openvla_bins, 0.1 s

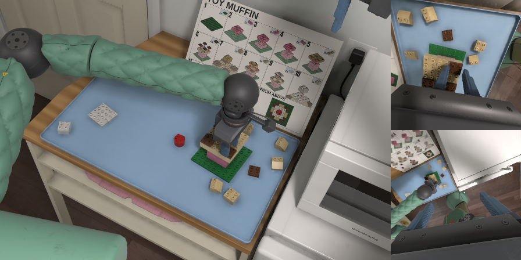R 290 -150 759, -5 61 79, 79 52 -34, 110. L 88 44 1185, -5 61 79, -57 63 -52, 32. Camera 1079, 5 -60 -79

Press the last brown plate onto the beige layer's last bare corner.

128 128 128 128 128 128 255 132 125 122 127 125 125 73
